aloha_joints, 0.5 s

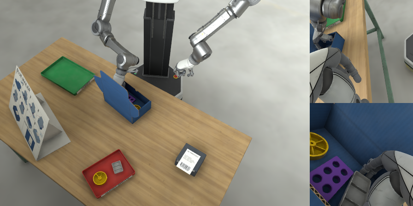R joints 22 23 -44 91 -4 -78 74, 629 -199 821, 0 0 -100, 91 -41 0, 98, tips 9 -6 134, 26 109 135, 7 109 135, -11 47 60. L joints 94 53 -123 112 114 -21 -45, 542 183 949, 2 18 -98, 10 98 18, 21, tips 15 -25 122, 17 -77 123, 7 -47 80, -11 -44 71. Torso joints 852. Base. Camera 1565 36 2052, -59 -1 -81, -7 100 4
[1.647, 0.930, -2.143, 1.957, 1.985, -0.369, -0.792, 0.20, 0.015, -0.025, 0.122, 0.017, -0.077, 0.123, 0.007, -0.047, 0.080, -0.011, -0.044, 0.071, 0.381, 0.410, -0.769, 1.588, -0.067, -1.369, 1.298, 0.95, 0.009, -0.006, 0.134, 0.026, 0.109, 0.135, 0.007, 0.109, 0.135, -0.011, 0.047, 0.060, 0.852, 0.000, 0.000, 0.000]

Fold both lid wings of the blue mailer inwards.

[1.647, 0.930, -2.142, 1.957, 1.986, -0.370, -0.792, 0.20, 0.016, -0.024, 0.122, 0.017, -0.077, 0.123, 0.007, -0.047, 0.079, -0.011, -0.044, 0.071, 0.433, 0.445, -0.709, 1.792, 0.008, -1.585, 1.233, 0.96, 0.010, -0.006, 0.134, 0.026, 0.108, 0.135, 0.007, 0.109, 0.135, -0.011, 0.045, 0.069, 0.852, 0.000, 0.000, 0.000]
